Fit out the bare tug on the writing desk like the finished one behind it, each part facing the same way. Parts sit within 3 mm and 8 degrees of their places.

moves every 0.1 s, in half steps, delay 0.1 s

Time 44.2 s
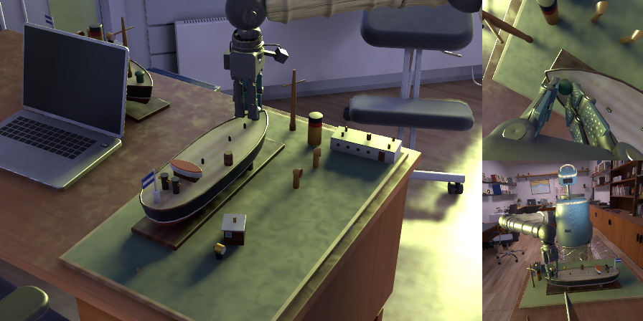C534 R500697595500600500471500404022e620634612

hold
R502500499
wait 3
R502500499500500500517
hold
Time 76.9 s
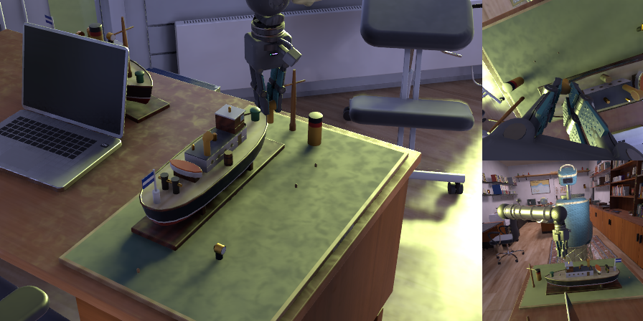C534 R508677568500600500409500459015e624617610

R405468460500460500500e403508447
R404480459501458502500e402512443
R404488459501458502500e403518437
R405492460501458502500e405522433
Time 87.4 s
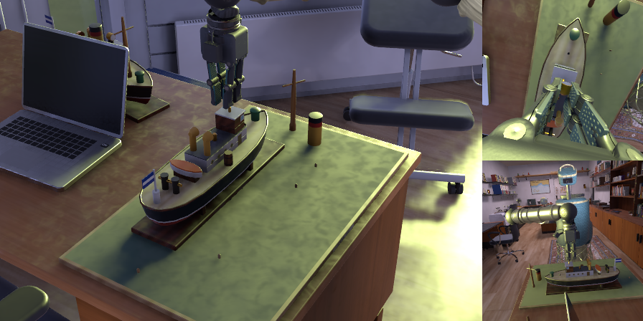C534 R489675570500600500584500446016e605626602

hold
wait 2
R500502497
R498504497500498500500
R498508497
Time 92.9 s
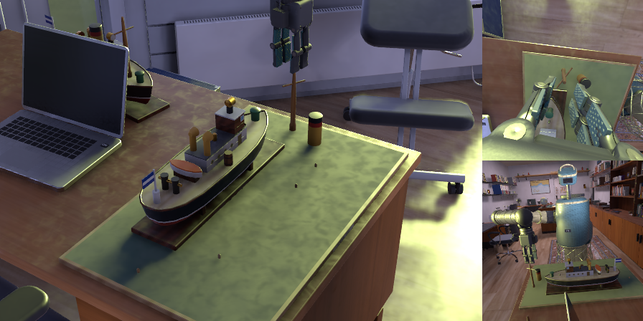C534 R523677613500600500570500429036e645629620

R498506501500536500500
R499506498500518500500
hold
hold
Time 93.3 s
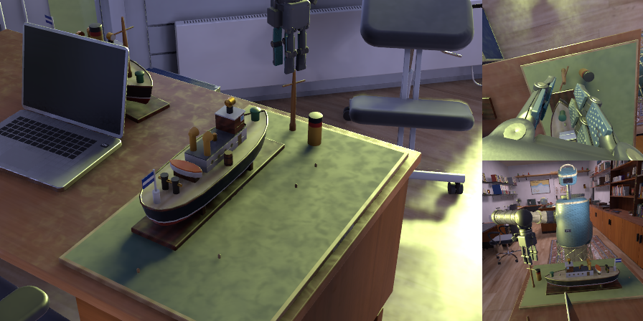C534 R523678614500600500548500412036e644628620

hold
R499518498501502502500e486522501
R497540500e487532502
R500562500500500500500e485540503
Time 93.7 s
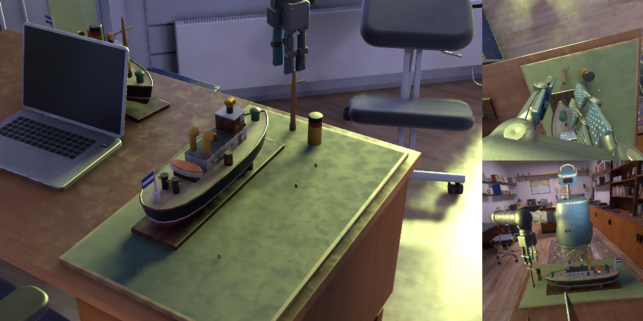C534 R523680614500600500547501412036e644630620

R502572499e485544503
R500572497e487540502
R500564497e488536501
R500546497e488532501
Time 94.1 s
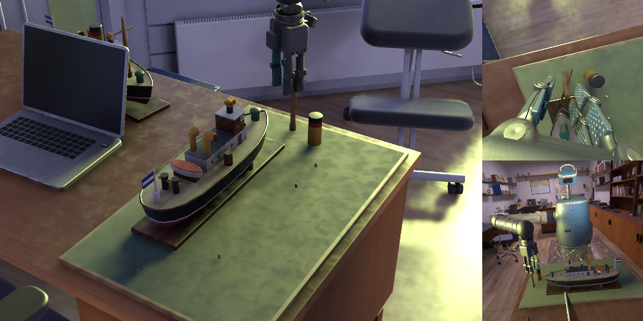C534 R522693614500600500547500412036e644636621

R502528499
R502512499
hold
R500500497
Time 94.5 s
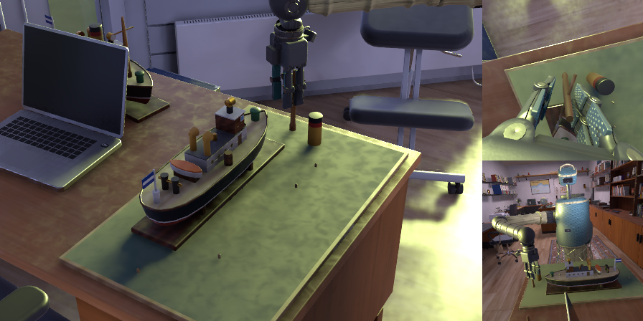C534 R522700614500600500547500412036e644639621

R500500497500500500464
hold
hold
hold
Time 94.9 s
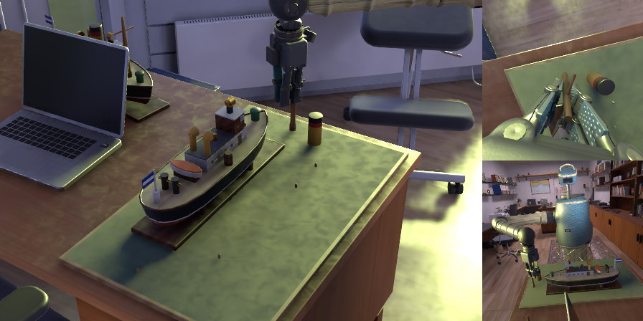C534 R522700614500600500547500412011e644639621

hold
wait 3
R502480499
R499460496500502500500
R491436487500510500500e479478491
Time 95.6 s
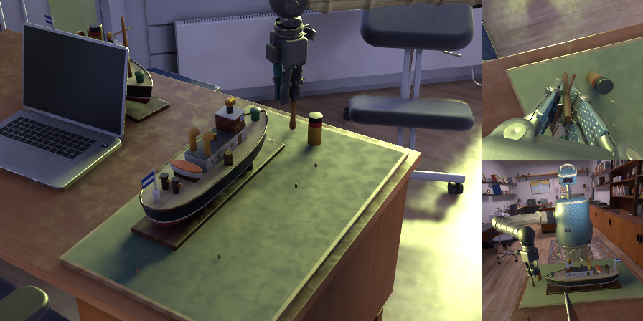C534 R522698614500600500547500412011e644638621

R482422478500522500500e468470486
R475410472500530500500e456466483
R470410465500536500500e450462479
R461424459500542500500e442464475
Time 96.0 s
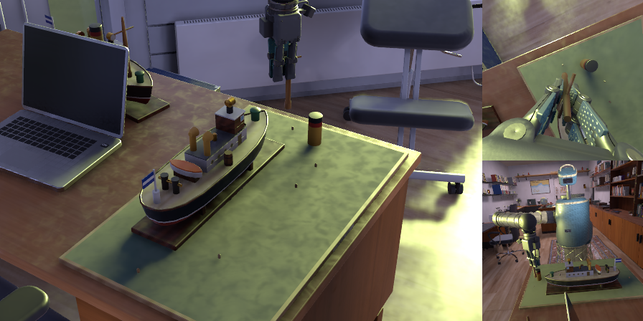C534 R517678608500600500527500404011e639628618

R456442456502548499500e437468471
R453466452500550500500e438482473
R454486450501552502500e440492474
R450498447501558502500e433500472
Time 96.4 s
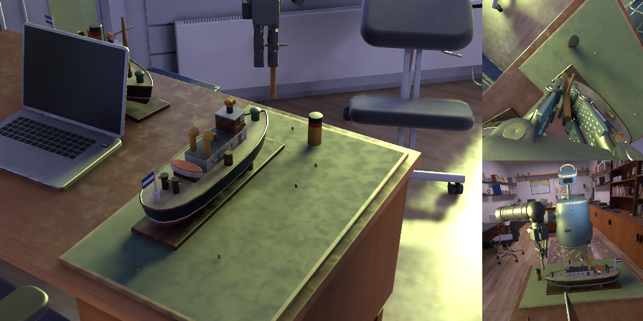C534 R508669600500600500495500400011e630622614

R445502444500560500500e432498468
R449508446500556500500e435502468
R458516456501546502500e447506474
R476528473501530502500e465518486
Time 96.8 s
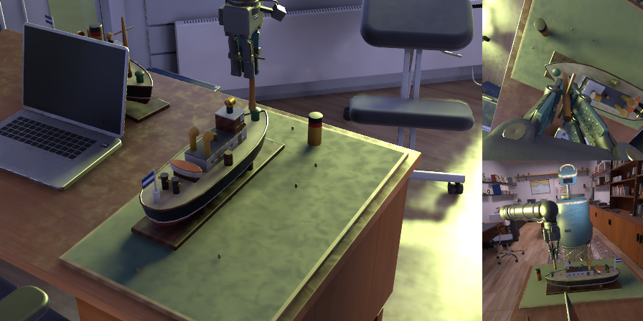C534 R497670589501600500455500411011e618619608

R491534487500514503500
R498524494498504501500
R502508499500502500500
hold
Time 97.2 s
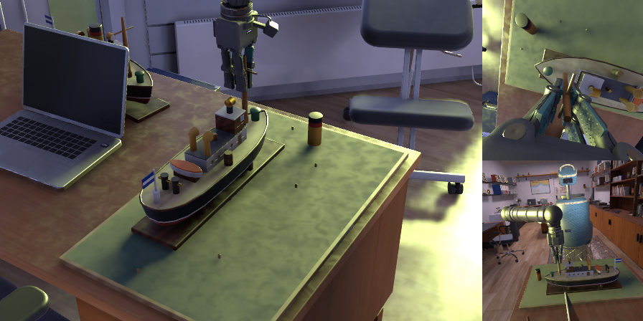C534 R495676586500600500446500416011e615621606

hold
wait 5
R502502499500498500500
R500504500500496500500
R500506500500496500500
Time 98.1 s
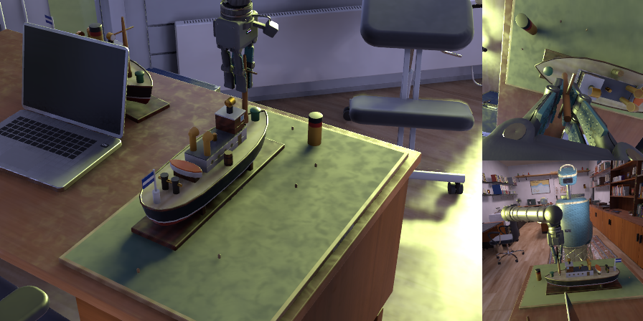C534 R495676587500600500446500416011e615621606

R502510499
R502512499
R502512499
R500512497
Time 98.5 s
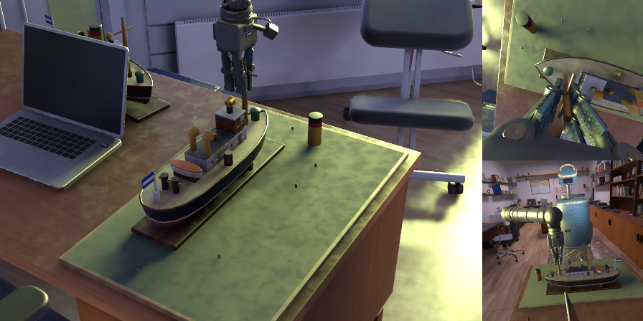C534 R495678587500600500448500415011e615622607

R500510497
R500510497
R502510499e490522500
R502510499
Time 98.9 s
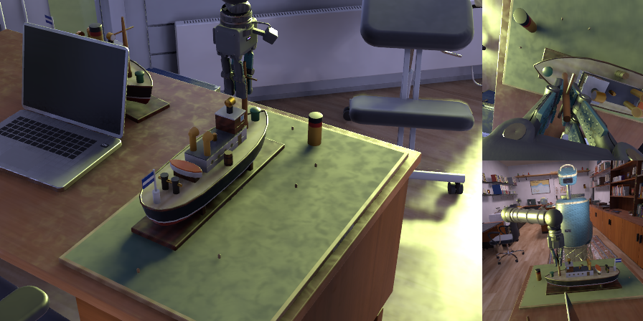C534 R494680587500600500448500415011e615623607

hold
hold
R502502499
hold
hold
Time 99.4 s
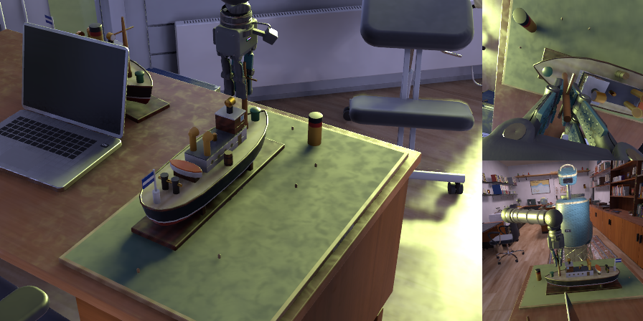C534 R494680587500600500448500415011e615623607

hold
R502500499
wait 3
R500500497500500500521
hold
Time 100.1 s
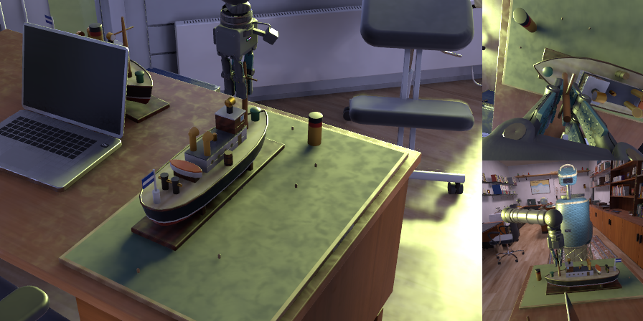C534 R495680587500600500448500415011e615623607

hold
hold
R502498499
R502484499
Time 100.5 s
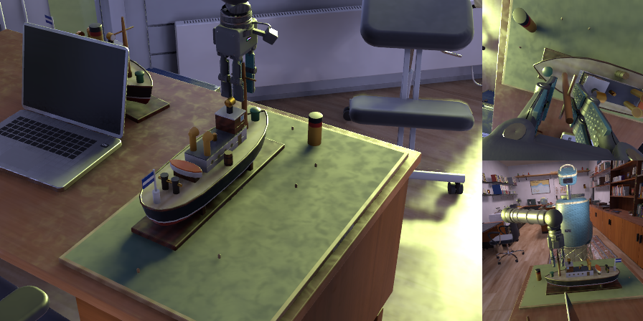C534 R494680587500600500448500415032e615623607

R503464498
R502434496e489480488
R503414498500500500524e489472485
R507412500e492470486
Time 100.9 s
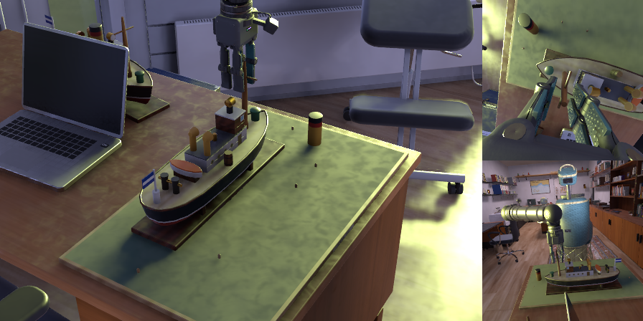C534 R495672587500600500448500415032e615619606

R521422505e503474493
R543448516e527488510
R565472525e546498523
R578500530e563512533
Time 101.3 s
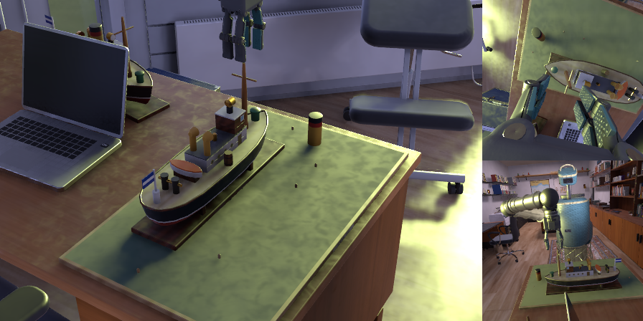C534 R499656588500600500448500415056e619612606

R581524530e566522536
R570552526e559534534
R560574521e547546530
R550588518e539550526
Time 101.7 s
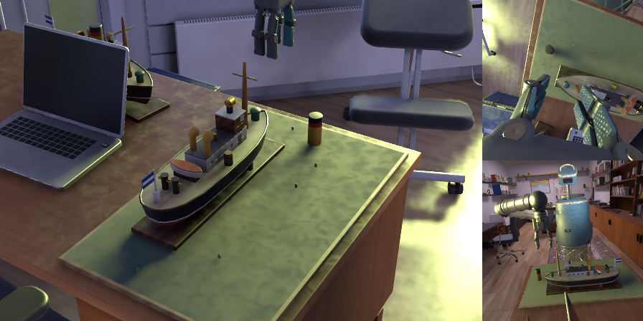C534 R515660595499600500448500415056e635614613

R547590518500502500500e535552524
R549590517e536554523
R547588518e534552520
R544588517e532548517
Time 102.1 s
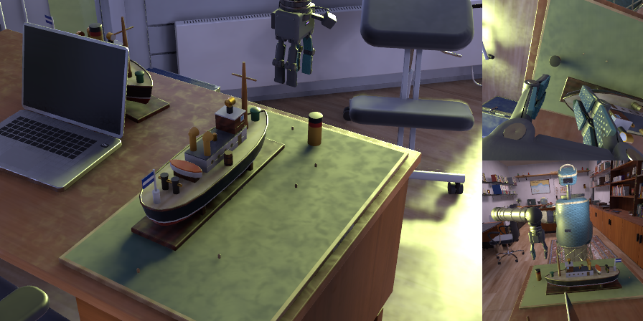C534 R526679599500600500447500415056e646624619

R542584514e525548514
R530568508e514540509
R517548503e501530504
R506524501e491520501
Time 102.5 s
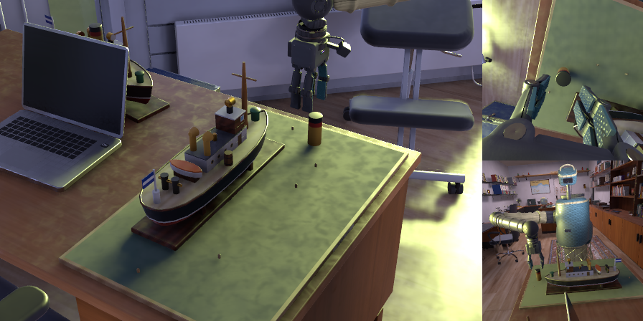C534 R534697603500600500447500415056e654632622

Re487510499
hold
hold
R500512497
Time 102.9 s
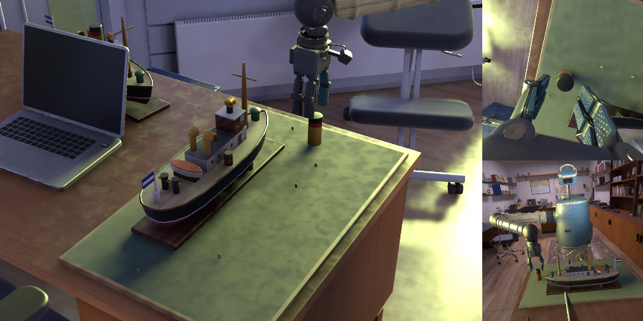C534 R535700603500600500447500415056e655633623

R499526496e483522500
R499538496e484530502
R499540498e484530502
R500530500
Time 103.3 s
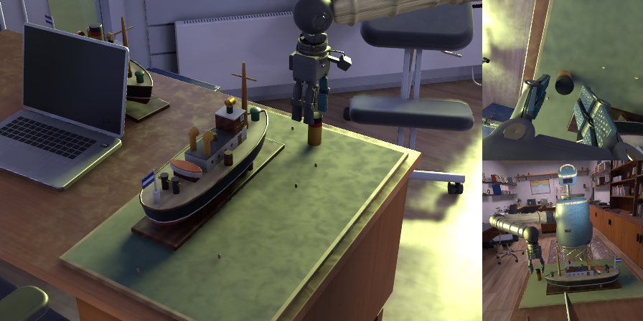C534 R535705603500600500447500415056e654637623

R502520499
hold
hold
R500500497502500499460
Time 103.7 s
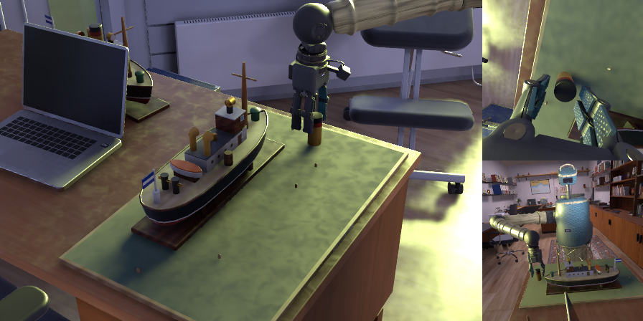C534 R535709603500600500447500415056e654638623

R500500497502500499460
R500500497500500500460
R502500499500500500469
hold
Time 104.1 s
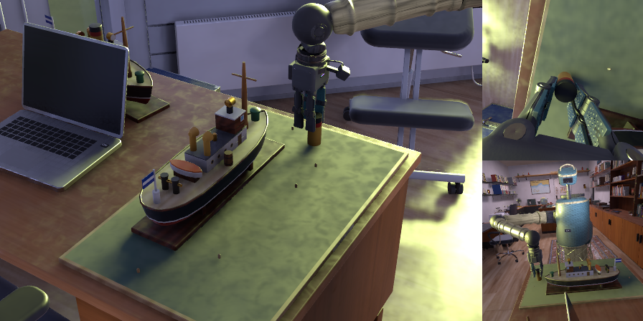C534 R534709602500600500447500415031e654637623

hold
hold
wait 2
R500480497
R496454495e488492497
